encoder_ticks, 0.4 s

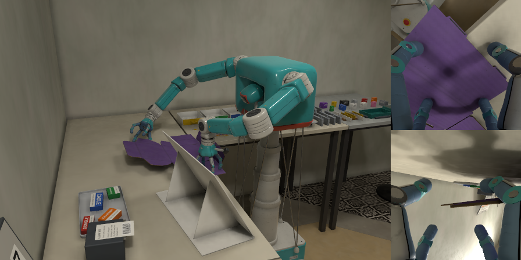R joints 69 44 -103 56 34 29 3, 657 -207 888, 56 72 -40, -47 68 56, 79, tips 0 -46 123, 46 0 123, 0 46 123, -46 0 123. L joints 64 44 -80 104 71 -76 -15, 405 166 835, 0 0 -100, -1 100 0, 100, tips 0 57 123, 58 0 123, 0 -57 124, -56 0 123. Torso joints 484. Base. Camera 888 1508 1538, -28 -90 -34, -95 31 -1
2838,2553,874,2685,2434,2379,2080,79,0,-46,123,46,0,123,0,46,123,-46,0,123,2778,2551,1134,3233,2855,1184,1879,100,0,57,123,58,0,123,0,-57,124,-56,0,123,484,0,0,2048

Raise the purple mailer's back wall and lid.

2923,2627,846,2735,2368,2561,2187,79,0,-46,123,46,0,123,0,47,123,-46,0,123,2770,2540,1122,3219,2843,1188,1881,104,0,57,123,55,0,124,0,-60,123,-59,0,123,484,0,0,2048
